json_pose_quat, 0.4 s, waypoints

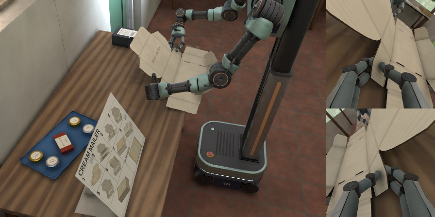R 472 -189 824, -2 83 -55, 91 -22 -36, 0, tips 0 -7 144, 12 11 147, -12 5 146. L 483 181 825, -8 -83 -55, -92 -16 36, 0, tips 0 4 144, 12 -14 148, -12 -8 146. Base. Camera 292 1480 1944, 10 -71 -70, -98 -19 5
{"right": {"position": [0.472, -0.189, 0.824], "rotation": [0.402, -0.739, -0.480, -0.248], "gripper": 0.000, "thumb": [0.000, -0.007, 0.144], "index": [0.012, 0.011, 0.147], "middle": [-0.012, 0.005, 0.146]}, "left": {"position": [0.483, 0.181, 0.825], "rotation": [0.411, 0.724, -0.502, 0.232], "gripper": 0.000, "thumb": [0.000, 0.004, 0.144], "index": [0.012, -0.014, 0.148], "middle": [-0.012, -0.008, 0.146]}, "base": [0.000, 0.000, 0.000]}

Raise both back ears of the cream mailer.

{"right": {"position": [0.466, -0.188, 0.831], "rotation": [0.296, -0.615, -0.620, -0.386], "thumb": [0.000, 0.015, 0.133], "index": [0.012, -0.015, 0.133], "middle": [-0.012, -0.013, 0.136]}, "left": {"position": [0.477, 0.181, 0.832], "rotation": [0.309, 0.594, -0.642, 0.375], "thumb": [0.000, -0.017, 0.132], "index": [0.012, 0.015, 0.134], "middle": [-0.012, 0.008, 0.137]}}
